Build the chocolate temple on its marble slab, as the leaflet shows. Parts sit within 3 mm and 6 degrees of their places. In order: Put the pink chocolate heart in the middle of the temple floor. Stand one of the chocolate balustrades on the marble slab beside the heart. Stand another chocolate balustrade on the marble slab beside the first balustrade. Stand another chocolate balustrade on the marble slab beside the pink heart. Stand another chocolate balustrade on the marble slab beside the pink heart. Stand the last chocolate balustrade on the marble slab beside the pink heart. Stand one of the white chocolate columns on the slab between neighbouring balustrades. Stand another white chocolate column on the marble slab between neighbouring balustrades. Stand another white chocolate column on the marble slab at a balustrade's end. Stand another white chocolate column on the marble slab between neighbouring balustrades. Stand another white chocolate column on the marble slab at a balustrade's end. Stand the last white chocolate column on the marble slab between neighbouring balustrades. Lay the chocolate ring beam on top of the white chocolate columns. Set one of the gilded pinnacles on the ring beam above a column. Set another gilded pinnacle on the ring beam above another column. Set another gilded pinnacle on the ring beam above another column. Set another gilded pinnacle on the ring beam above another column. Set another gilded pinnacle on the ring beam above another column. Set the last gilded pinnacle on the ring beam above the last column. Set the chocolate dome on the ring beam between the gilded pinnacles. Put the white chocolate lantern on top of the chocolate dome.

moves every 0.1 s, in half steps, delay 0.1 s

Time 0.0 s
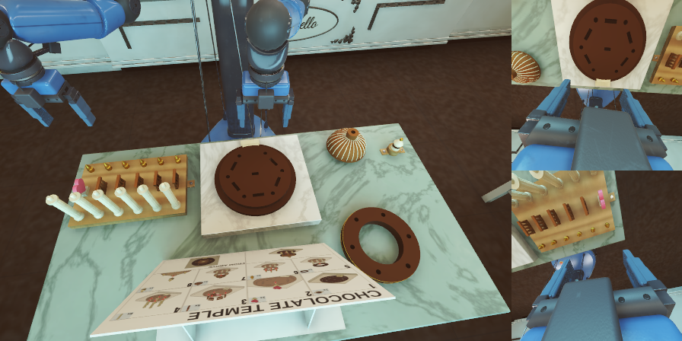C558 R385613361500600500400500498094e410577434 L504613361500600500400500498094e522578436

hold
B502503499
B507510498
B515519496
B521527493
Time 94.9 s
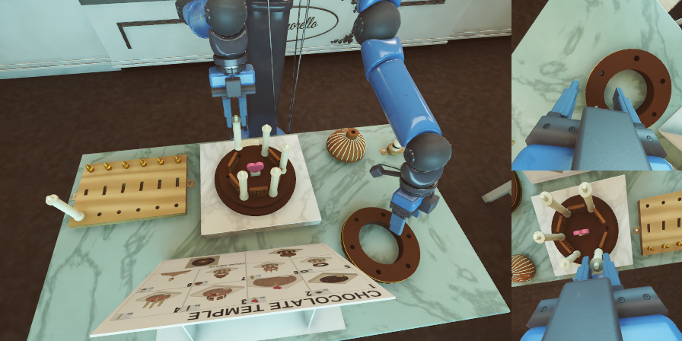C558 R487614361504596471401500487023e454586446 L595652312521594473421500439066e569575404

R500500500
hold
hold
hold
R500510500
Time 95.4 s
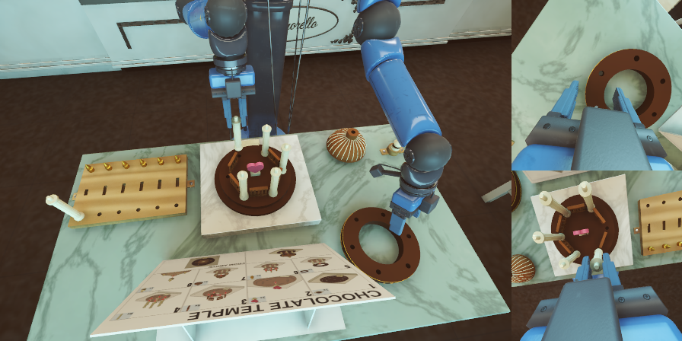C558 R487614361504596471401500486023e454586446 L596652312521594473421500439066e569575404

R501520502
R501530502
R500534500
R498530501
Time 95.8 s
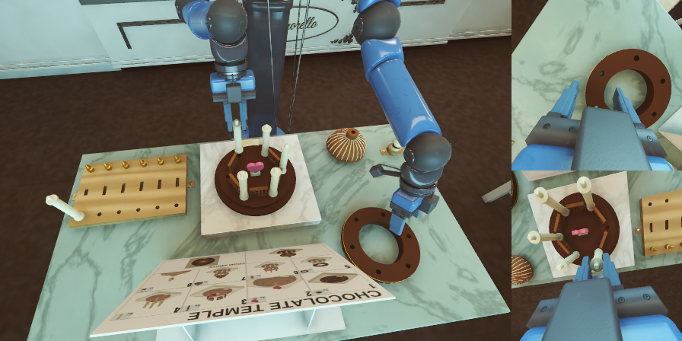C558 R487620361504596471401500486023e454586448 L596652312521594473421500439066e569575404

R498522501
R500516500
R501512502
R501506502
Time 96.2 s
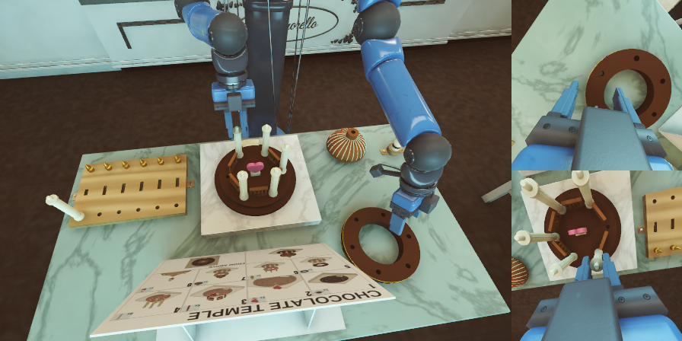C558 R487624361504596471401500486023e453586449 L596652312521594473421500439066e569575404

R500502500
hold
hold
R500502500500500500519
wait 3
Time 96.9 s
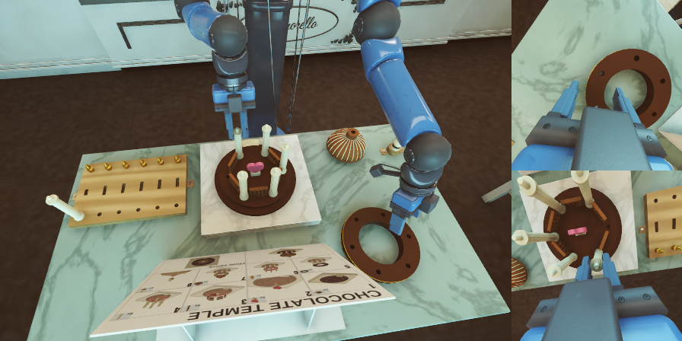C558 R487624361504596471401500486027e453586449 L596652312521594473421500439066e569575404

hold
hold
R500498500
hold
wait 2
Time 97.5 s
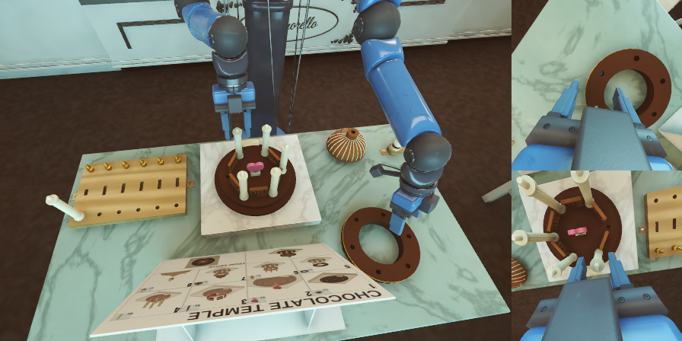C558 R487625361504596471401500486042e453586449 L596652312521594473421500439066e569575404

R500486500
R497472500
R489454496
R478446492
